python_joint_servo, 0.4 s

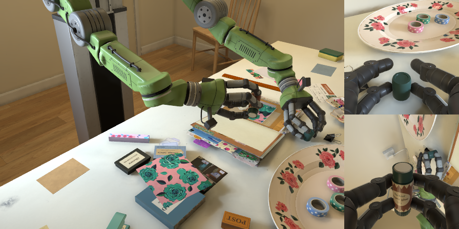R joints 6 -15 69 27 99 -63 130, 651 -55 166, 65 73 -20, -45 16 -88, 16, tips 18 -14 146, 18 18 145, -18 18 145, -18 -16 145. L joints 6 31 9 30 83 -46 13, 759 121 37, 72 -53 -45, -60 -80 0, 22, tips 18 19 147, 18 -19 147, -18 -19 147, -18 20 147. Torso joints 689. Camera 935 -676 541, -57 63 -53, 74 67 0
right.servo_j([0.103, -0.270, 1.207, 0.473, 1.735, -1.094, 2.275])
right.gripper.move(0.016)
right.move_thumb(0.018, -0.014, 0.146)
right.move_index(0.018, 0.018, 0.145)
right.move_middle(-0.018, 0.018, 0.145)
right.move_ring(-0.018, -0.016, 0.145)
left.servo_j([0.113, 0.540, 0.166, 0.528, 1.454, -0.811, 0.229])
left.gripper.move(0.022)
left.move_thumb(0.018, 0.019, 0.147)
left.move_index(0.018, -0.019, 0.147)
left.move_middle(-0.018, -0.019, 0.147)
left.move_ring(-0.018, 0.020, 0.147)
torso.move(0.689)

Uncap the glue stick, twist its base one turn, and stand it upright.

right.servo_j([0.106, -0.288, 1.257, 0.433, 1.740, -1.099, 2.459])
right.gripper.move(0.001)
right.move_thumb(0.018, 0.015, 0.130)
right.move_index(0.018, -0.023, 0.121)
right.move_middle(-0.018, -0.024, 0.119)
right.move_ring(-0.018, 0.024, 0.119)
left.servo_j([0.111, 0.565, 0.139, 0.511, 1.470, -0.805, 0.204])
left.gripper.move(0.038)
left.move_thumb(0.018, 0.027, 0.146)
left.move_index(0.018, -0.027, 0.147)
left.move_middle(-0.018, -0.027, 0.146)
left.move_ring(-0.018, 0.027, 0.146)
